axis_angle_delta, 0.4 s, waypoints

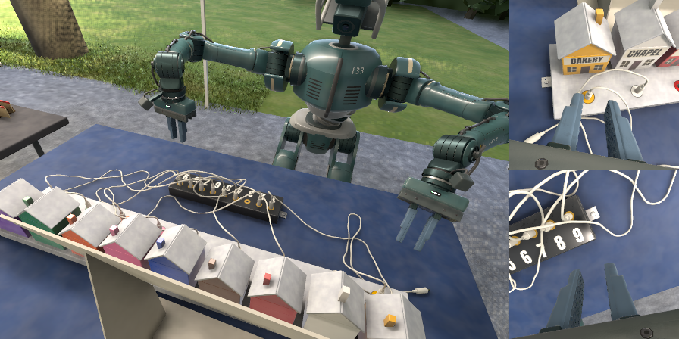R 466 -416 172, -2 -1 -100, -17 -99 1, 24. L 642 213 169, 65 -22 -73, -33 -94 0, 24. Base. Camera 1067 -26 597, -77 -19 -62, -29 96 7

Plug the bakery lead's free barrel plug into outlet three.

right position: 0.0 0.0 0.0
left position: 0.0 0.0 0.0
base: 2.3 -1.1 0.0
